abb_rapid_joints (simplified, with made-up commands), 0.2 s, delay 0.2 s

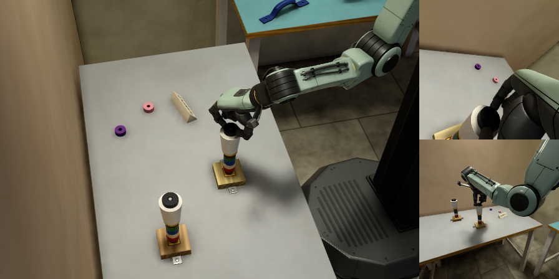R joints -18 16 92 -35 -95 67, 627 57 1008, 1 1 -100, 56 -83 0, 20, tips 22 29 128, 23 83 130, 8 54 76, -14 52 68. Torso joints 832. Camera 1012 1035 2228, -20 -61 -77, -95 30 1
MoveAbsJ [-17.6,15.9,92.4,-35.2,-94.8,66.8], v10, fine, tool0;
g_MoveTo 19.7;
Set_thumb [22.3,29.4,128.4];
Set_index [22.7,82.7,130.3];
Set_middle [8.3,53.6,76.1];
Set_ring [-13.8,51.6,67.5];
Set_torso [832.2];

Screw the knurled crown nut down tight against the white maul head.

MoveAbsJ [-19.1,24.6,79.0,-38.3,-108.6,92.2], v300, fine, tool0;
g_MoveTo 17.0;
Set_thumb [22.3,30.4,128.3];
Set_index [22.7,81.7,130.3];
Set_middle [8.3,52.8,76.6];
Set_ring [-13.8,50.8,68.0];
